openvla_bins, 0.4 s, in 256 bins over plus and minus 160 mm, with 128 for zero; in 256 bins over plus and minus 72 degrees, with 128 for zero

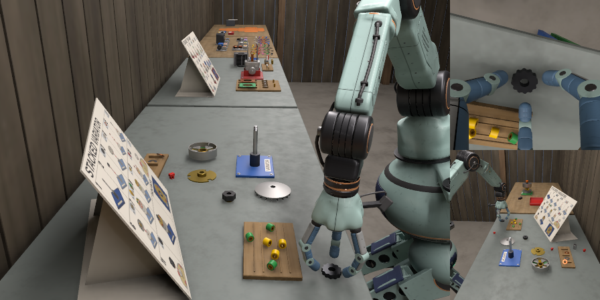R 201 208 788, 0 93 37, -34 35 -87, 49, tips 0 -32 147, 28 16 146, -28 16 146. Base. Camera 512, 0 -93 -37

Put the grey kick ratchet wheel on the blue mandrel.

128 137 132 128 128 128 88 128 128 128 128 128 128 128 128 128 128 128 128
